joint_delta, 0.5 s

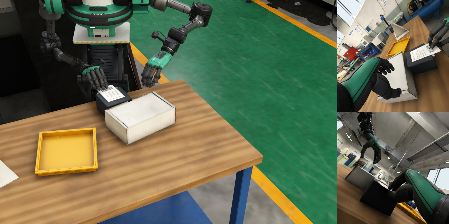R joints -4 11 -31 115 -37 -5 41, 474 39 929, 75 44 -49, 43 25 87, 0, tips 15 39 125, 21 53 126, 4 54 125, -13 51 122, -28 49 109. L joints 53 70 -46 106 92 -47 -17, 539 239 993, 19 -17 -97, -71 65 -26, 57, tips 15 -10 124, 21 -82 125, 4 -83 125, -12 -83 122, -27 -85 109. Torso joints 267. Base. Camera 2150 194 1973, -82 6 -57, 6 100 2

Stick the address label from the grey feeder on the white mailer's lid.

R526520484517520461505501t501509497i499493497m500498499r501496498l500500500 L500499500499500499500500t500500500i500500500m500500500r500500500 B500500500
